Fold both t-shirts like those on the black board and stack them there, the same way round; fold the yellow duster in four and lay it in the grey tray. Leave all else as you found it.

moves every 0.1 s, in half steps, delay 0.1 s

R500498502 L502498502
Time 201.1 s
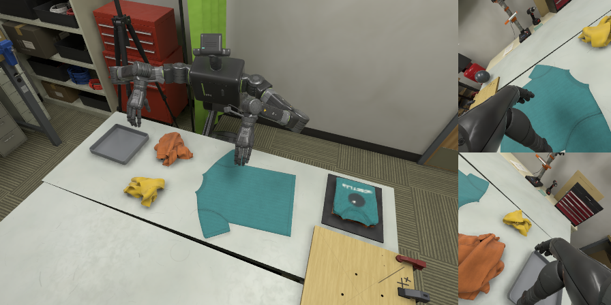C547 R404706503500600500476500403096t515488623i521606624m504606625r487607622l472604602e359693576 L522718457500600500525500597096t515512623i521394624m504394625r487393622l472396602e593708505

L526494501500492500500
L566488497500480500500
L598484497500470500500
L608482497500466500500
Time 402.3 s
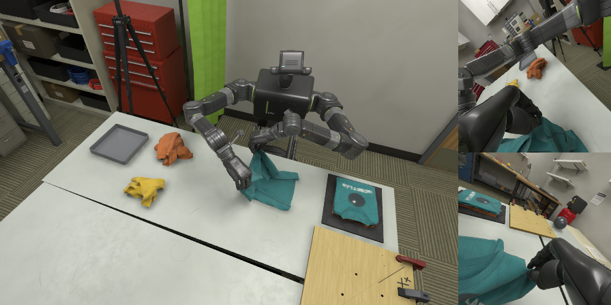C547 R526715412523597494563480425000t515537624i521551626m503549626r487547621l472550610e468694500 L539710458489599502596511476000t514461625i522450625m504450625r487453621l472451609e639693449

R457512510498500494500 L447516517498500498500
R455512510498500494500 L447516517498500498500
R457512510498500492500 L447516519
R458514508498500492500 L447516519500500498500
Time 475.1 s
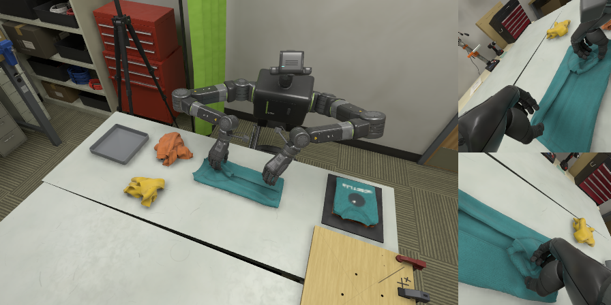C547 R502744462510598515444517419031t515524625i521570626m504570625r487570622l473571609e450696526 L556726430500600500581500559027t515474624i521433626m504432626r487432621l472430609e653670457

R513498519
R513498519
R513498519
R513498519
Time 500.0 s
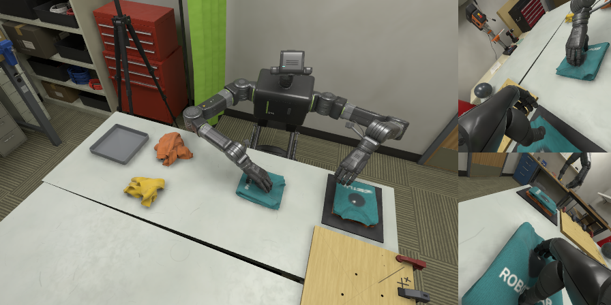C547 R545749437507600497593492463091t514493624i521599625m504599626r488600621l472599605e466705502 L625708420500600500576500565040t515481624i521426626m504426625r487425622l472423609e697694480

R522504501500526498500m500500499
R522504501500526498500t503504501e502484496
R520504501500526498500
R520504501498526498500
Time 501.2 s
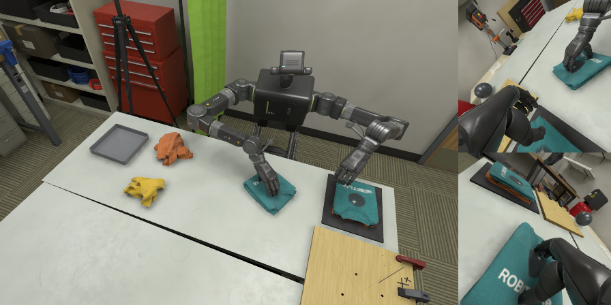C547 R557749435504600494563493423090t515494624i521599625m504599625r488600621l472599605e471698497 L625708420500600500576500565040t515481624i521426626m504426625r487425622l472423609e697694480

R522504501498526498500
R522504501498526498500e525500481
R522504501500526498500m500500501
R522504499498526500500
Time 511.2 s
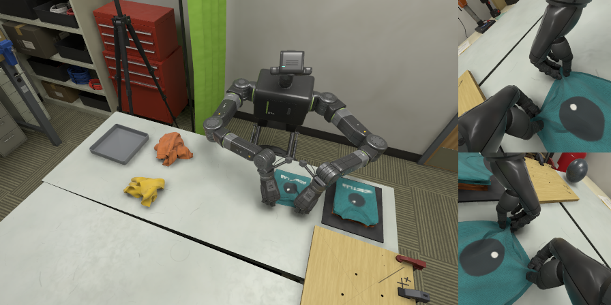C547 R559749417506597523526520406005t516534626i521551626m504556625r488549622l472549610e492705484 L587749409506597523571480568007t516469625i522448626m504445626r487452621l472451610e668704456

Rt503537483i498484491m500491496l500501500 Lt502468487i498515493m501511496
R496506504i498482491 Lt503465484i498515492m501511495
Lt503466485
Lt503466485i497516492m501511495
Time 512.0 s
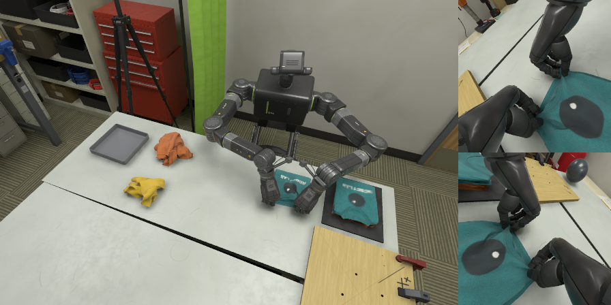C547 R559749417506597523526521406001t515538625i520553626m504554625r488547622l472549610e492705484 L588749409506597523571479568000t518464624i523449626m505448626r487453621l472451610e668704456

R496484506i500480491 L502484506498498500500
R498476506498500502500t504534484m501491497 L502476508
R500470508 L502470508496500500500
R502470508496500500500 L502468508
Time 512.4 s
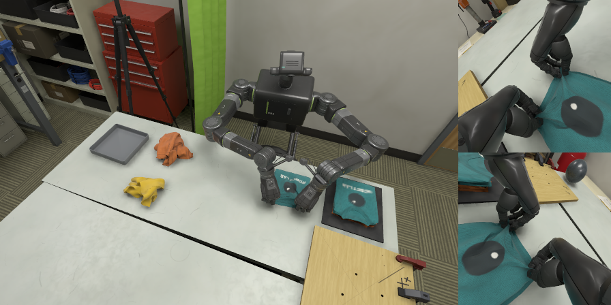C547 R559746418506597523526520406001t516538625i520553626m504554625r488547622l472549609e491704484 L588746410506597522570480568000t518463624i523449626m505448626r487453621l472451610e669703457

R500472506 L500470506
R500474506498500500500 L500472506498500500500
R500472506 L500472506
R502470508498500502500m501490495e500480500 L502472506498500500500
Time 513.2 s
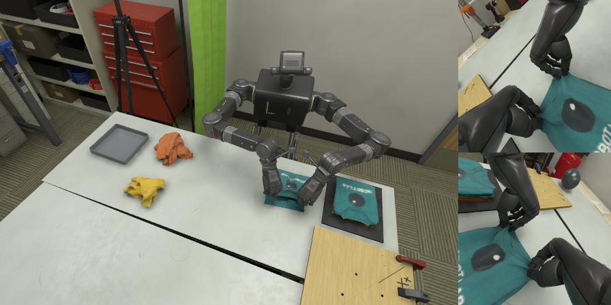C547 R559737420505598520526518405000t516538625i520553626m505554625r488547622l472549609e491699484 L589737411506598520570482569000t518463624i523449626m505448626r487453621l472451610e670699457

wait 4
L500500502
hold
hold
hold
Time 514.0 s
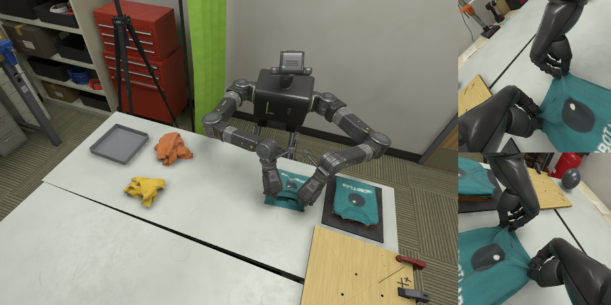C547 R559737420505598520526518405000t516538625i520553626m505554625r488547622l472549609e491699484 L589737411506598520570481569000t518463624i523449626m505448626r487453621l472451610e670699457

R498508504496500500500 L500508504496500502500
R500516504492500502500 L500516504492500502500
R500522504490500502500 L500522504490500504500
R500520504490500502500 L500522504490500504500
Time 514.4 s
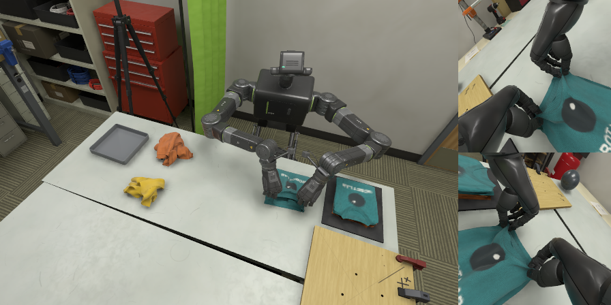C547 R560739420504598517526516405000t516538625i520553626m505554625r488547622l472549609e490700484 L589740411505598517571484569000t518463624i523449626m505448626r487453621l472451610e671700458

R498522504490500504500 L500522504490500504500e512508507
R500520504490500504500 L500520504490500502500
R500512504 L498512504
hold
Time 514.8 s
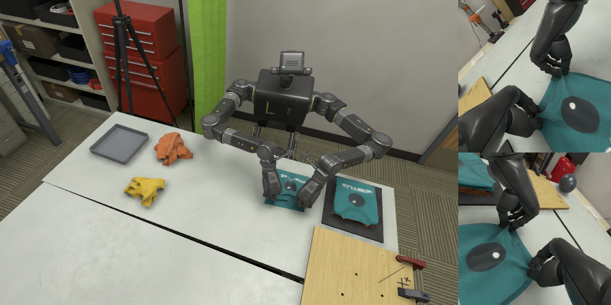C547 R560744420502599511526510404000t516538625i520553626m505554625r488547622l472549609e488702485 L589744411503599510571490570000t518463624i523449626m505448626r487453621l472451610e674702459

R498498502
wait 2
Rt503530486i500484493m499494497r499503500l499503500 Lt501473489i497515494m500507496r500497501l499497500
R500498502498500500500t500508496i501501499m499508500r499514502l497513502 L500498502498500500500t498494497i498497499m499492499r499489502l496487502
Rt499482499i500519500m499520500r498533502l498526502 L498496502t497518501i498476501m499478500r499472502l499471501
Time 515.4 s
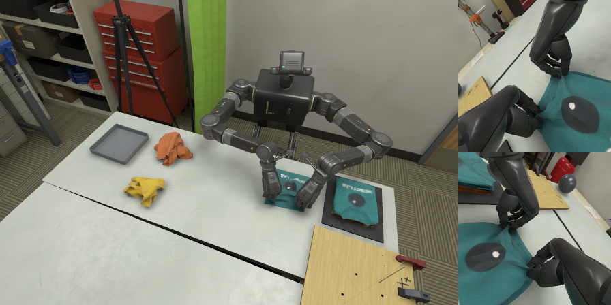C547 R559744420502599510526510404001t517538625i523553626m504555626r487549622l472550610e488702485 L589744411503599510571491570000t518463624i526449626m505447626r487451622l472449610e674702460

Rt498474500i498524500m500524500r499530500l501529500 Lt497527500i497473500m500473500r500470501l501470499
Rt499470500i498525499r501520498l502521498 Lt499528500i498477499m500481499r501480499l503479498
Rt500484500m500511500r502508498l502510498 Lt500514499i498487498m500489499r501492498l502490498
R500496502498500500500t500494499i499506499l502505499 L498498502498500500500t500504500r501495498
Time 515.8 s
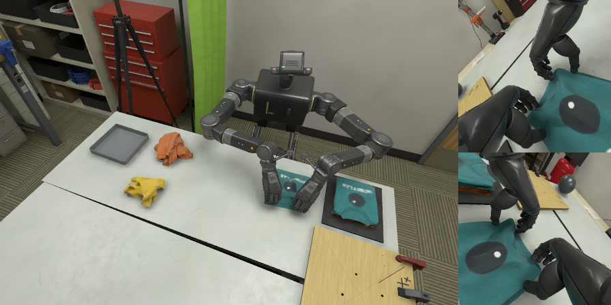C547 R560744420502600510526509404051t515513624i521579626m504580626r487581622l471581610e488703485 L589744411503599510571491570051t515487624i522422626m504421625r487421623l472418610e674702460

Rm500502500 Lr500496499
Rt500501500 Li500499500
R500498502
L498496504
R500498502498500500500 L498496504498500500500
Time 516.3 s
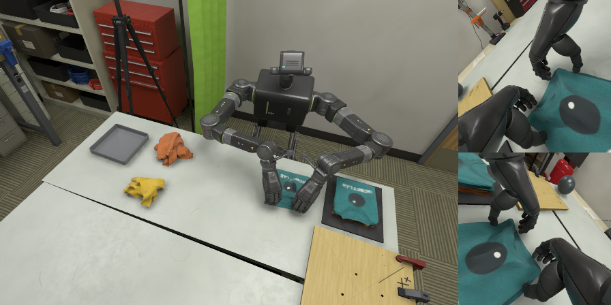C547 R560744420502600509525508404056t515511624i520582625m504583626r488583622l473585609e488702485 L589744411503600509571492570056t515489624i521417625m504418625r487417621l472415609e674702460

hold
R500498504
hold
hold
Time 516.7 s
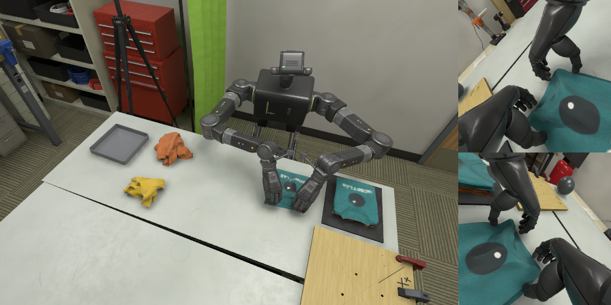C547 R560744420502600508525507404056t515512624i520582625m504583626r488583622l473585609e488703485 L588744411503600508571492570056t515489624i521417625m504418625r487417621l472415609e674702460

R500496502498500500500 L498498502498500502500
hold
hold
R500498502 L498496504
hold
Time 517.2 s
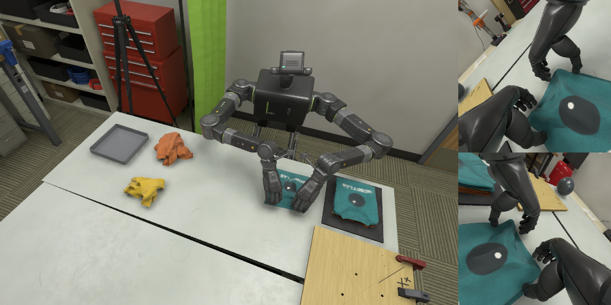C547 R560744420502600507526507404056t515512624i520582625m504583626r488583622l473585609e488703485 L588744411502600507571494570056t515489624i521417625m504418625r487417621l472415609e675703460

R500498502498500500500 L498496504498500500500
R500496504
R500496506 L500494506
R500494508 L500494508
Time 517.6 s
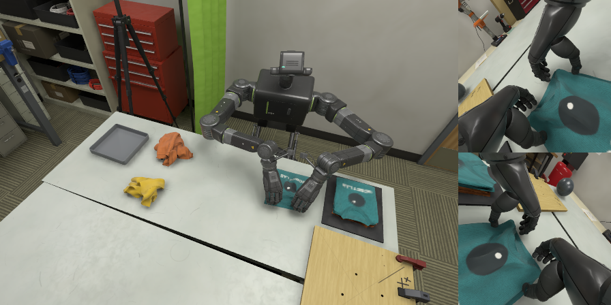C547 R560744420502600507526506403056t515512624i520582625m504583626r488583622l473585609e488703485 L588744412502600506571494570056t515489624i521417625m504418625r487417621l472415609e675703460

R500494508 L500494508
R502494508498500500500 L500496508498500500500
R502496508 L500496508
R500496508 L500494508
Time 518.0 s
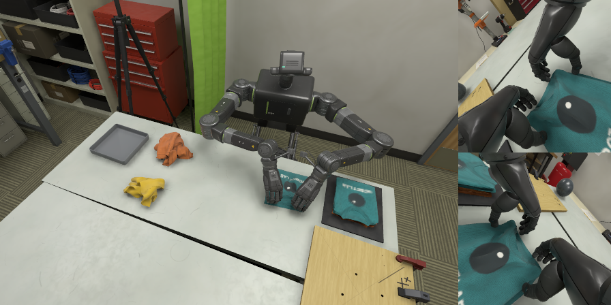C547 R561743421502600506525505403056t515512624i520582625m504583626r488583622l473585609e487702485 L588744413502600506571495570056t515489624i521417625m504418625r487417621l472415609e676702460

R500494508 L502494508
R500494506498500502500 L502494508498500500500
R500494506
R500496506 L500496504
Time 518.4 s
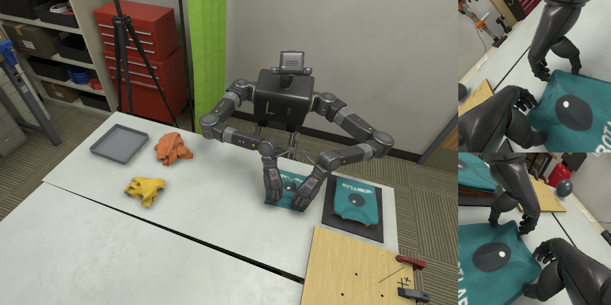C547 R561743422501600505525505403056t515512624i520582625m504583626r488583622l473585609e487702486 L589743414502600505571495570056t515489624i521417625m504418625r487417621l472415609e677702461

hold
hold
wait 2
R500506502 L500504504
R502514502 L500512504
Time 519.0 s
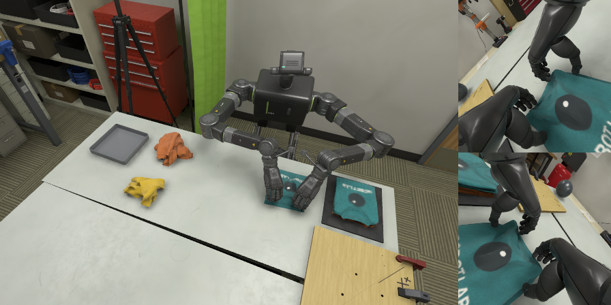C547 R561743422501600505525505403056t515512624i520582625m504583626r488583622l473585609e487702486 L589743414502600505571495570056t515489624i521417625m504418625r487417621l472415609e677702461

R502518504 L502518504
R502518504e502506500 L502518502
R502518504 L502518502
R502518502 L502518504
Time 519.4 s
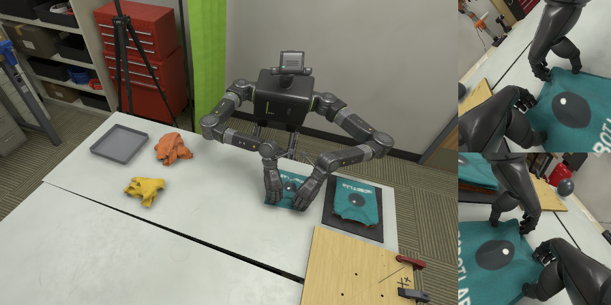C547 R562747422501600505526505403056t515512624i520582625m504583626r488583622l473585609e487703486 L589747414502600505571495570056t515489624i521417625m504418625r487417621l472415609e677704462

R502518502 L502518502
R502516502 L502518502
R500512504
R500510504
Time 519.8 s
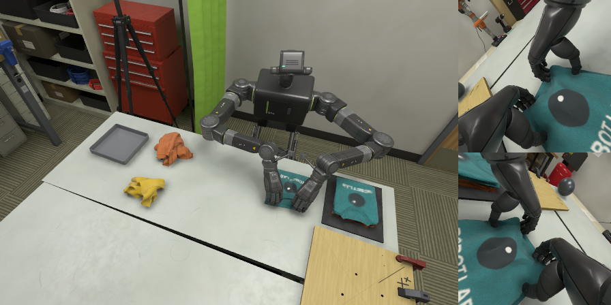C547 R562749422501600504525504403055t515512624i520582625m504582625r488583622l473585609e487705486 L590749414501600504571496570056t515489624i521417625m504418625r487417621l472415609e678705462

hold
Rm501501501 Lt500499500i500501501
Lm500499501
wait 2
Rt500505500i501495500m500496501r500495500l500496500 L502510504t500495500i500504500m500504501r500505500l500506500
Li500505500
Rt500505500i500495500m500496501r500495500 Lt500495500m500505500r500505500l500506500
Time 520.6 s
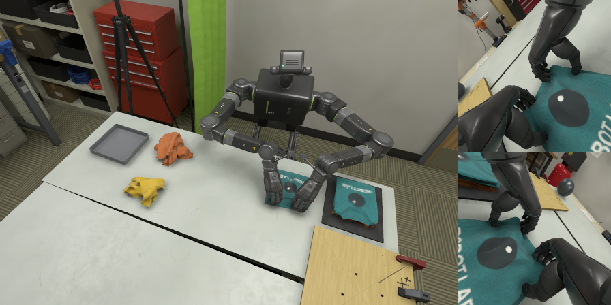C547 R562749422501600504525503403054t515512624i521581625m504581625r488582622l473584610e487705486 L590749414501600504571497570056t515489624i521418626m504419625r487418621l472417609e678705462

Rt500504500i500495500m500496501r500495500l500497500 Lt500495500i500505500m500505500r500505500l500506500
Rt500504500i500495500m500496501r500495500l500497500 Li500506500m500505500r500505500l500506500
Rt500504500i500495500m500496501r500494500l500497500 Lt500495500i500506500m500505500r500505500l500506500
Rt500504500i500495500m500496501r500494500l500497500 Lt500495500i500506500m500504501r500505500l500506500
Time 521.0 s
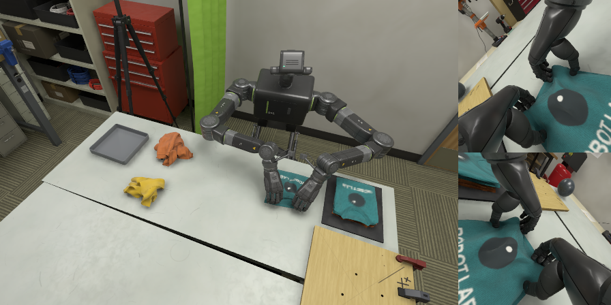C547 R562749422501600504526503403044t515516624i521575625m504576624r488575622l473579610e487705486 L590749414501600504571497570048t515487624i521423626m504425625r487425621l472425609e678705462

Rt500504500i500495500m500496501r500494500l500497500 Lt500495500i500507500m500504501r500505500l500505500
Rt500505500i500495500m500496501r500494500l500497500 Lt500494500i500507499m500505500r500505500l500505500
R498508504t500505500i500495500m500496501r500494500l500497500 Lt500494500i500508500m500505500r500505500l500505500
Rt500505500i500495500m500496501r500494500l500496500 Lt500494500i500507500m500505500r500505500l501505500
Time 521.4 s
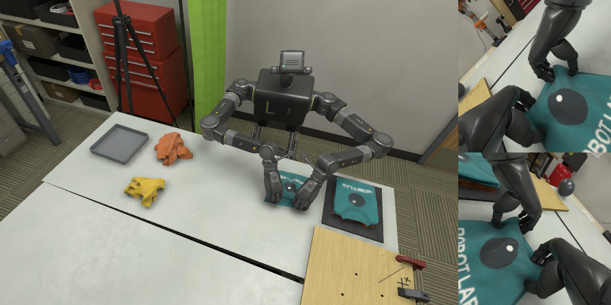C547 R562749422501600504526503403035t515520624i521569625m504571625r488568622l473575610e488705486 L590749414501600504571496570040t515484625i521429626m504429625r487431621l472432609e678705462

Rt500505500i500495500m500496501r500494500l500496500 Lt500493500i500506500m500505500r500505500l501505500
Rt500506500i500495500m500496501r500494500l500496500 Lt500493500i500509499m500505500r500505500l500505500
Rt500506500i500494500m500496501r500494500l500495500 Lt500492499m500505500r500505500l500505500
Rt500506500i500494500m499496501r500494499l500495500 Lt500497499i499508499m500505500r500505500l500505500
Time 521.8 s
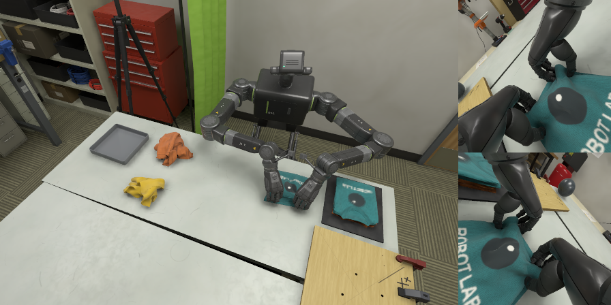C547 R562749422501600504526503403026t515524625i521564626m505567625r488560622l473570610e488705486 L590749414501600504571496570032t515482625i522435626m504434625r487437622l473438609e678705462

Rt500507499i500493499m499495500r500494499l500495500 Li499507499m500505500r500505500l500505500
Rt500507499i500493499m500495500r500494500l500494500 Li500507500m500505500r500505500l500505500
Rt499507499i500493499m500495500r500495500l500494500 Li500507499m500505500r500506500l500505500
Rt499502500r500495500l500494500 Li500508499m500505500r500506500l500505500
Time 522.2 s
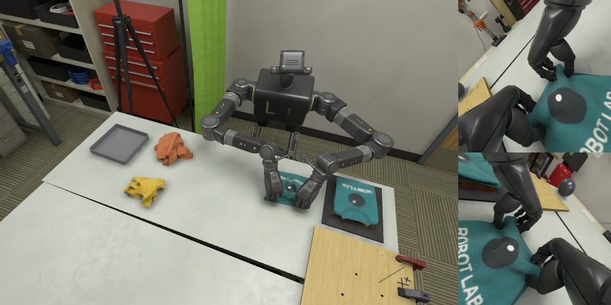C547 R563749422501600504526504403017t516528625i521558626m504562625r488554622l473564610e488705486 L590749414501600504571496570026t515482624i521441626m504440625r487443622l472445609e678705462

Ri499493499m500496500r500495499l500494500 Lm500506500r500506500l500505500
Ri499493499m500496500l500494500 Li499503499m500506500r500506499
Rm500496500l500494500 Lm500506499r500505499
Ri500498499m500496500l500494500 Lm500507499
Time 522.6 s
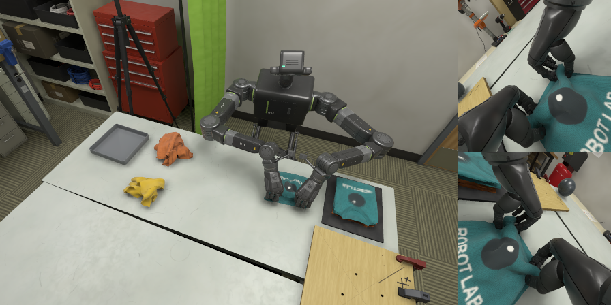C547 R563749422501600504526504403014t516527625i521555626m504558625r487548622l472556610e488705486 L589749414501600504571496570022t515482624i521445626m504445626r487449622l472451609e678705462

Rm500495500r500499500l500495499 Lt499494500i500503499m500502499
Lt500483498i500509497m500504498
Rt500513497i499493498m500499499r500501500l501500500 Lt502471493i499515494m500506496
Rt501525493i499487496m500497498l500501500 Lt503464488i498519492m500510495
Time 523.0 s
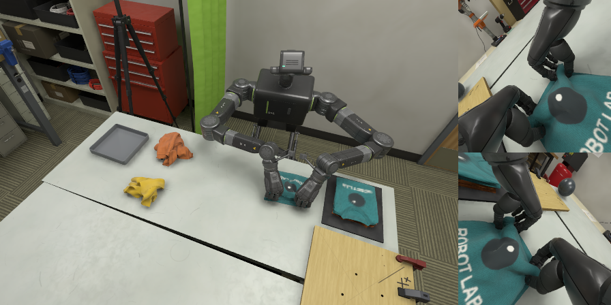C547 R563749422501600504526504403013t515527625i521555626m504555625r487548622l472549609e488705486 L590749414501600505571496570018t516480624i521446626m504448626r487452622l472451609e678705462

Rt503534487i498481492m500494496 Lt502468489i498518493m501510496
Rt503535485i498480491m500492496r500499500 Lt502470489i498519492
R496508504l500499500 L502510504t502469489i496519492m501510496
Lt502468488i497520491m500512495
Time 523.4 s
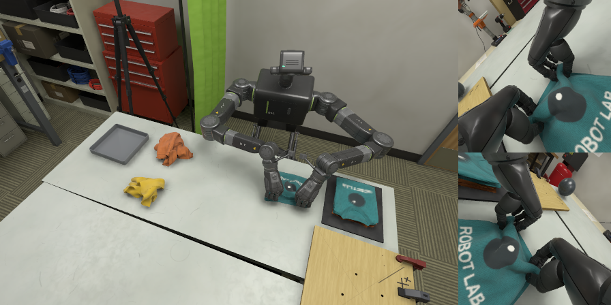C547 R562749422501600505526504403007t517531625i524553626m504554624r487550622l472550609e488705486 L590749414502600505571496570008t516472624i522449626m505450625r487452622l472451609e678705462

R496508504i497480491m501493497r500498499 Li498521490
R496508504t503534486i497479491m501492497 L504510504t503467487
R496506506 L504510506t503466487
hold
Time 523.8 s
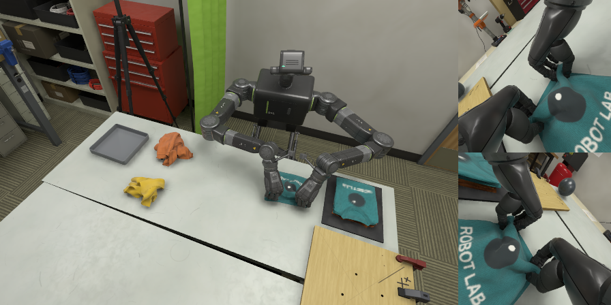C547 R562749423502600504526504403007t516532625i523554626m504554624r487549622l472549609e488705486 L590749415501600504571496570007t516472624i522449626m502451626r487452622l472451609e678705462

R498508506t502535485i495478490m500491496 L504510506
R498508506
L504510506
R498508506
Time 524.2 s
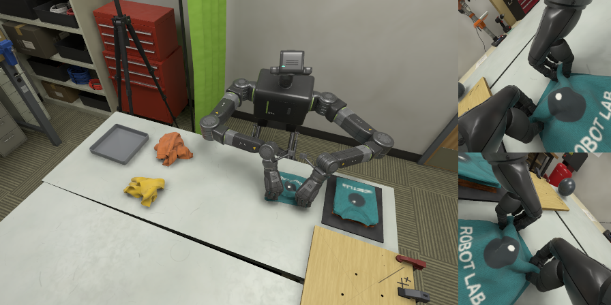C547 R563749423502600504526504403006t517532625i523553627m503554625r487549622l472549609e487705486 L590749415501600504571496570007t516472624i522449626m502451626r487452622l472451609e678705462

R498508506 L504510506
hold
R498508506 L504510508
hold
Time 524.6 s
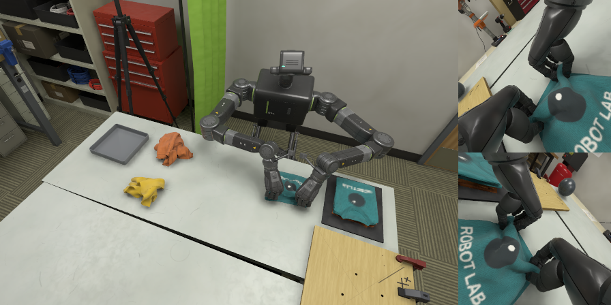C547 R563749423501600504526504403006t517532625i523553627m503554625r487549622l472549609e487705486 L590749415501600504571496570007t516472624i522449626m502451626r487452622l472451609e678705462

R496508506
R496508506
hold
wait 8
R498498506502500500500 L504500506
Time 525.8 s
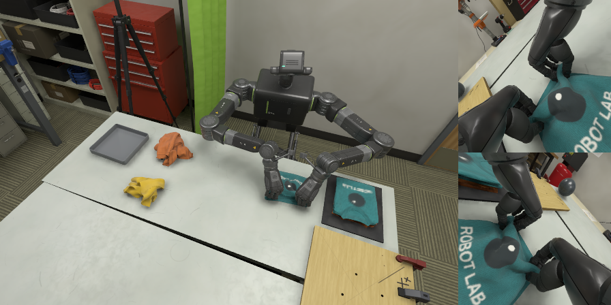C547 R563749424502600504526504403006t517532625i523553627m503554625r487549622l472549609e487705486 L590749416501600504571496570007t516472624i522449626m502451626r487452622l472451609e678705462

R498488506 L504490508
R498478506 L504480506502500500500
R498472506 L502474506
R498468508502500500500 L502470506
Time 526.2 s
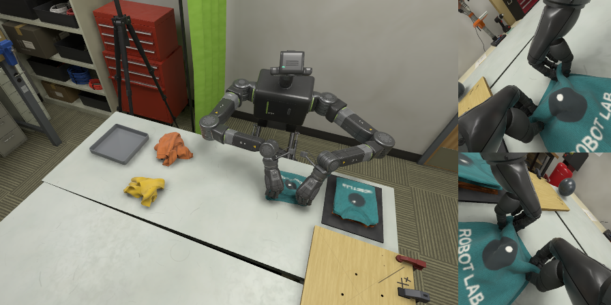C547 R563747424502600505526505403006t517532625i523553627m503554625r487549622l472549609e487704486 L590747417502600506571495570007t516472624i522449626m502451626r487452622l472451609e679705463

R498470506 L500470506
R498472504 L500470504
R498472504 L500472504502500498500
R498472504e502480498 L500470504e496482496
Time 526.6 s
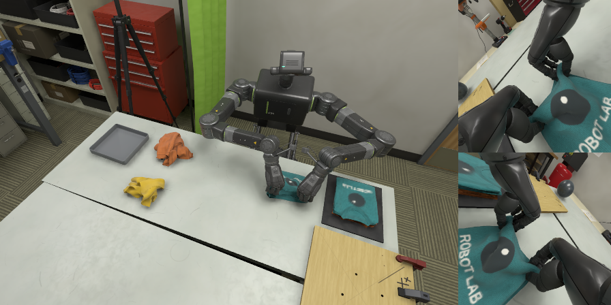C547 R563741425502600506525506403006t517532625i523553627m503554625r487549622l472549609e487702486 L591742417501600506571495570007t516472624i522449626m502451626r487452621l472451609e679703463

R500474506 L500472504
R498484504 L500482504
hold
R498498502502500500500
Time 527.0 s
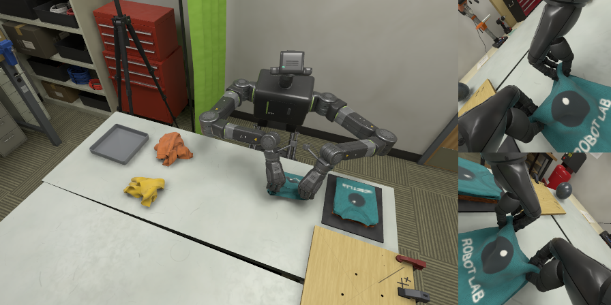C547 R563737426502600506526505403006t517532625i523553627m503554625r487549622l472549609e487698486 L591737418502600506571494570007t516472624i522449626m502451626r487452621l472451609e679700462

hold
hold
L500498502
R500496506 L500494504
R501484512 L504482510
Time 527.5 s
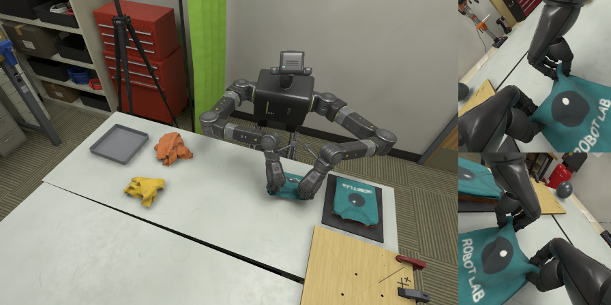C547 R563737426502600507525506404006t517532625i523553627m503554625r487549622l472549609e487698485 L591737418502600506571494570007t516472624i522449626m502451626r487452621l472451609e679700462

R503470518498500500500 L505470518
R505462522 L507462522
R505462522 L507460522498500500500
R505462522 L505462522
